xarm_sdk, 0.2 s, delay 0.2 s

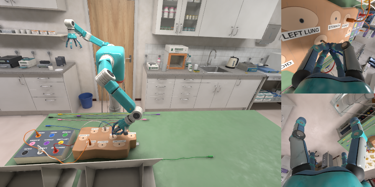R 397 -125 1396, -1 0 -100, 0 100 0, 126, tips 0 -73 123, 72 0 123, 0 72 123, -72 0 123. L -70 692 983, 68 -2 -73, 50 74 44, 3, tips 0 13 120, 5 0 122, 0 -4 121, -14 0 122. Base. Camera -155 1350 1625, -10 -88 -47, -99 9 5
right.set_servo_cartesian([397.4, -124.6, 1396.3, -180.0, -0.3, -179.8])
right.set_gripper_position(850)
right.move_thumb(0.0, -72.6, 123.2)
right.move_index(72.4, 0.0, 123.3)
right.move_middle(0.0, 72.4, 123.3)
right.move_ring(-72.4, 0.0, 123.3)
left.set_servo_cartesian([-69.9, 692.2, 983.1, 148.9, 31.1, 128.8])
left.set_gripper_position(19)
left.move_thumb(0.0, 12.6, 120.4)
left.move_index(5.1, 0.0, 121.8)
left.move_middle(0.0, -3.6, 120.8)
left.move_ring(-14.3, 0.0, 121.8)
base.move(0.0, 0.0, 0.0)

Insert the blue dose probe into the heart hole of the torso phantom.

right.set_servo_cartesian([397.7, -124.9, 1396.2, -180.0, -0.4, -179.8])
right.move_thumb(0.0, -72.5, 123.2)
right.move_middle(0.0, 72.3, 123.3)
left.set_servo_cartesian([-67.4, 689.6, 975.3, 148.9, 31.1, 128.8])
left.set_gripper_position(0)
left.move_thumb(0.0, -8.9, 104.9)
left.move_index(-28.5, 0.0, 88.8)
left.move_middle(0.0, 27.9, 89.8)
left.move_ring(19.3, 0.0, 93.8)
base.move(0.1, 0.0, 0.0)
